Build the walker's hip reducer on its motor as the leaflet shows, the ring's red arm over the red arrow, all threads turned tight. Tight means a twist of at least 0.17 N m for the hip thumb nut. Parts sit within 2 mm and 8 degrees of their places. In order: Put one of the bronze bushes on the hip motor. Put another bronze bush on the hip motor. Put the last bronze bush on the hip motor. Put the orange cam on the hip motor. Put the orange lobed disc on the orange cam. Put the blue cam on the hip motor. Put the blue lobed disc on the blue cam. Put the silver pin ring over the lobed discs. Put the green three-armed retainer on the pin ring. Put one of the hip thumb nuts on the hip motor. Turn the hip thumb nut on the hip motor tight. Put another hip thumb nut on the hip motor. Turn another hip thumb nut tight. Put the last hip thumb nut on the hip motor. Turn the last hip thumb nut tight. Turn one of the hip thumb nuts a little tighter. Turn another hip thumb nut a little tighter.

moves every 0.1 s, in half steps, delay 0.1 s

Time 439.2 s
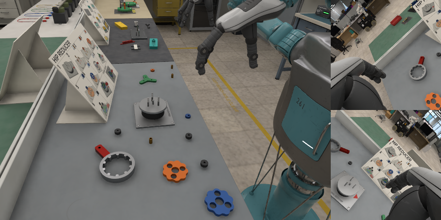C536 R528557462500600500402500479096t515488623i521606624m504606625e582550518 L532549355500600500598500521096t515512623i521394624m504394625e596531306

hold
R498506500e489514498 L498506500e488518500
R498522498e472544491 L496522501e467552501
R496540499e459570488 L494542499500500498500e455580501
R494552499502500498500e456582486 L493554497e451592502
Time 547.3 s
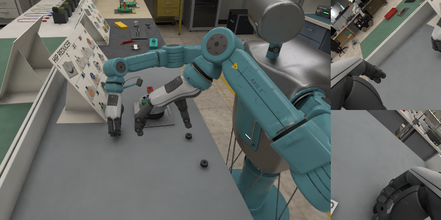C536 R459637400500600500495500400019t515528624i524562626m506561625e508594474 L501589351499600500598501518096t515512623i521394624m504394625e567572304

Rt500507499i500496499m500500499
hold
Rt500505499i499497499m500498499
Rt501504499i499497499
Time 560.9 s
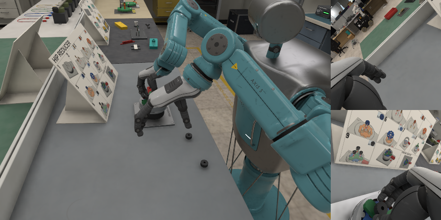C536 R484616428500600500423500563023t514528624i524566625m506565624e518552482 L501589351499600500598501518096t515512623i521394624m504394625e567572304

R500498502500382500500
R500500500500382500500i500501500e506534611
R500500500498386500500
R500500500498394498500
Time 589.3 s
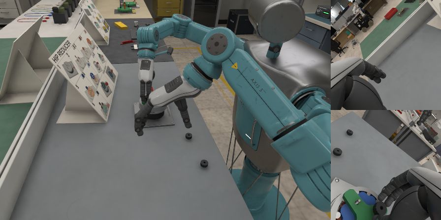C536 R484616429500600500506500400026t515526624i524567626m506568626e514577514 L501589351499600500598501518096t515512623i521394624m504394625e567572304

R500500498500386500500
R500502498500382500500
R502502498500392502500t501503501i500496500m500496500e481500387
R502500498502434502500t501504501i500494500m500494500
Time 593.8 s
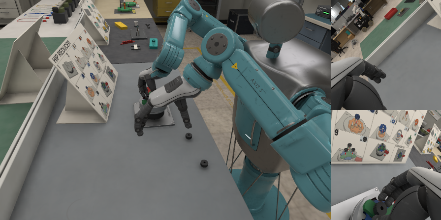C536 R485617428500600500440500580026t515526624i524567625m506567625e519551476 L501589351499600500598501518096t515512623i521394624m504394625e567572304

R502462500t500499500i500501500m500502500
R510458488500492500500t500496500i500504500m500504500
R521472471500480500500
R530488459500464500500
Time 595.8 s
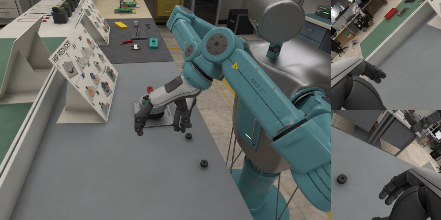C536 R519617384500600500470500404034t515522624i524571625m506571625e513564478 L501589351499600500598501518096t515512623i521394624m504394625e567572304

R540512445500422500500
R540514447500430500500
R539516449498438500500
R534518456498452500500
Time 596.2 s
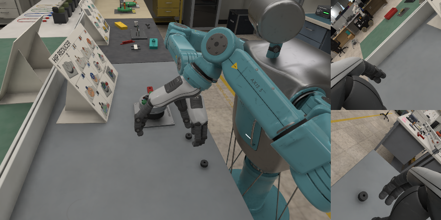C536 R526619374500600500518500402034t515522624i524571625m506571625e511574469 L501589351499600500598501518096t515512623i521394624m504394625e567572304

R529520461500466500500
R519526474500480500500
R508534488e503514485
R502528498
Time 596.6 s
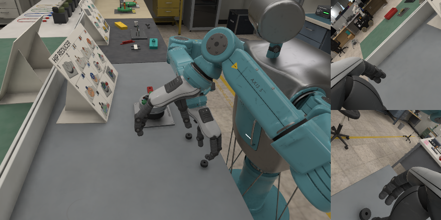C536 R533625366500600500545500411034t515522624i524571625m506571625e513582457 L501589351499600500598501518096t515512623i521394624m504394625e567572304

hold
hold
R500520500500500500500
R502540500500498500500
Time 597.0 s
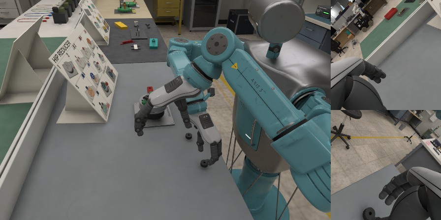C536 R533627366500600500545500411034t515522624i524571625m506571625e513583457 L501588351499600500598501518096t515512623i521394624m504394625e567572304

R502546500
R500538500
R500522500
R500508500
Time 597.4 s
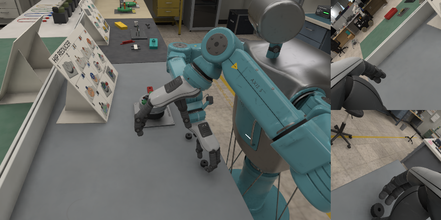C536 R533636366500600500546500411034t515522624i524571625m506571625e513588457 L501589351499600500598501518096t515512623i521394624m504394625e567572304

hold
Rt500503500i500498500m500497500
Rt500505500i500495500m500495500
Rt500505500m500495500
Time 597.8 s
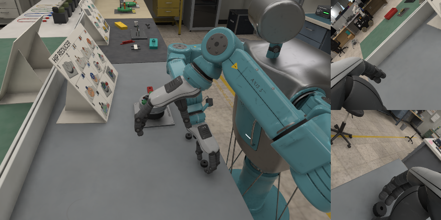C536 R533637366500600500546500411030t515525624i524569625m506569625e513588457 L501589351499600500598501518096t515512623i521394624m504394625e567572304

Rt500504500i500495500m500495500
Rt500504500i500495500m500495500
Rt500504500i500495500m500495500
Rt500504500i500495500m500495500
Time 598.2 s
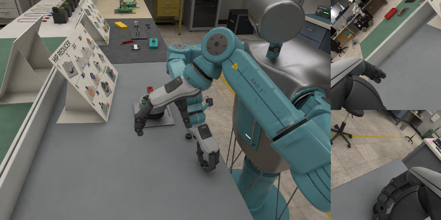C536 R533637366500600500546500411019t515529624i524563625m506562625e513588457 L501589351499600500598501518096t515512623i521394624m504394625e567572304

Rt500499500i500497500m500495500
Rt500502499i499499499m500499499
Rt501507498i499498499m500498498
Rt501510497
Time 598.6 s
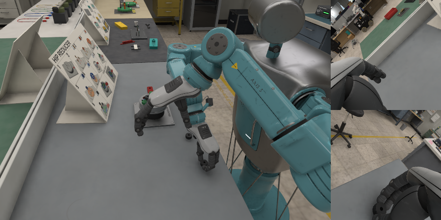C536 R533637366500600500546500411018t515529624i524562625m506560625e513588457 L501589351499600500598501518096t515512623i521394624m504394625e567572304

Rt501509498i500497499
Rt500507499m500497499
Ri499496499
hold
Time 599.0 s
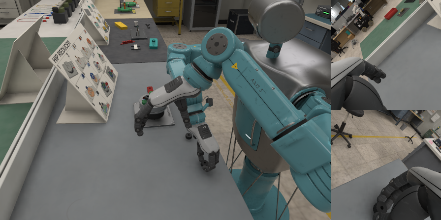C536 R533637366500600500546500411016t515531624i524562625m506561625e513588457 L501589351499600500598501518096t515512623i521394624m504394625e567572304

R500496502
R500480502
R497458505
R488438519500496500500e497466515
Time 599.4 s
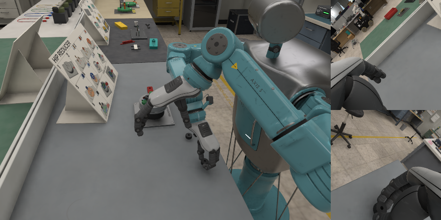C536 R533632366500600500546500411016t515531624i523562625m506561625e513586458 L501589351499600500598501518096t515512623i521394624m504394625e567572304

R479426535500492500500e493458528
R468416551500486500500e492458540
R458416566500482500500e491464547
R449430582500480500500
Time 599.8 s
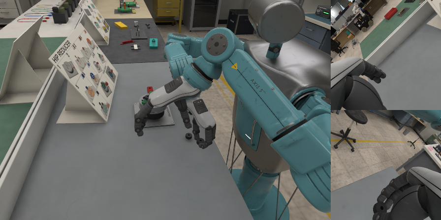C536 R526615376500600499554499416016t515531624i523562625m506561625e511578466 L501589351499600500598501518096t515512623i521394624m504394625e567572304

R443452593502480500500
R437474601502478500500
R433490603502476500500e491512565
R434498605502476500500e494512562
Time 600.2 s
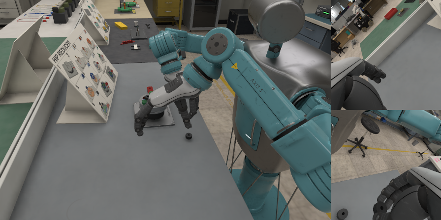C536 R513608397500600499567500425016t515531624i523562625m506561625e508579480 L501589351499600500598501518096t515512623i521394624m504394625e567572304

R434500605502476500500e497512558
R434502605502476500500e501510553
R434504605502478500500e501500547
R438502598502482500500e504498542
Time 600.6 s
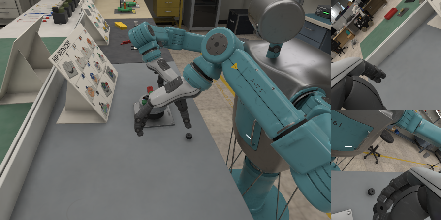C536 R501608417500600499577499436016t515531624i523562625m506561625e508580490 L501589351499600500598501518096t515512623i521394624m504394625e567572304

R445502591502486500500e502500530
R452506577502488502500e503504524
R461514561502492502500e502506518
R477524535e500510512
